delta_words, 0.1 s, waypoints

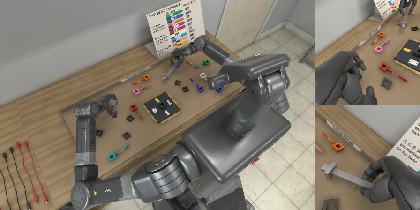R 116 915 863, -15 97 -21, -81 0 59, 11, tips 15 34 124, 24 59 125, 6 59 126, -9 40 60, -21 40 54. L -191 850 512, 38 93 3, 9 0 -100, 24, tips 16 -20 106, 17 -75 108, 6 -43 74, -10 -40 66, -21 -39 59. Base. Camera 1004, 1 85 53, 100 -1 0

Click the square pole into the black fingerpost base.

R left 8 up 15 near 26 tipaway 7 ccw 17 tipright 4 close 11t502521492i498491498m499488495r500501497l500500499 L down 1 close 1t500500500i500501499m500500500r500500500l500500500 B500501500
